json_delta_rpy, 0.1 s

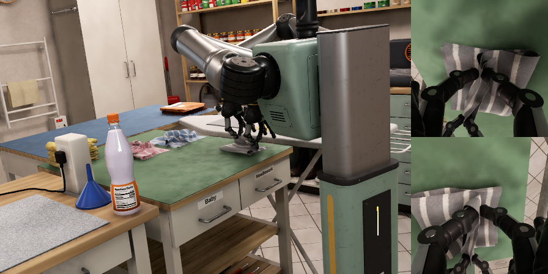R 563 -76 908, -10 -10 -99, 15 -99 8, 0, tips 0 -9 145, 23 86 142, 0 6 146, -23 78 145. L 438 -72 904, 19 -6 -98, -12 99 -8, 1, tips 0 11 145, 23 -85 142, 0 -8 146, -23 -84 142. Base. Camera -897 942 1347, 84 -50 -24, -53 -84 -10

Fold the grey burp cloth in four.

{"right": {"position": {"x": 0.2, "y": -0.6, "z": -0.6}, "thumb": {"thumb_x": 0.0, "thumb_y": -6.6, "thumb_z": 1.7}, "index": {"index_x": 0.0, "index_y": 3.5, "index_z": -2.5}, "middle": {"middle_x": 0.0, "middle_y": 7.9, "middle_z": 3.0}, "ring": {"ring_x": 0.0, "ring_y": 6.8, "ring_z": -3.2}}, "left": {"position": {"x": 0.2, "y": -0.5, "z": 0.3}, "grip": 0.00, "thumb": {"thumb_x": 0.0, "thumb_y": 4.9, "thumb_z": 0.6}, "index": {"index_x": 0.0, "index_y": -4.1, "index_z": -2.5}, "middle": {"middle_x": 0.0, "middle_y": -5.3, "middle_z": 1.2}, "ring": {"ring_x": 0.0, "ring_y": -4.6, "ring_z": -3.0}}}
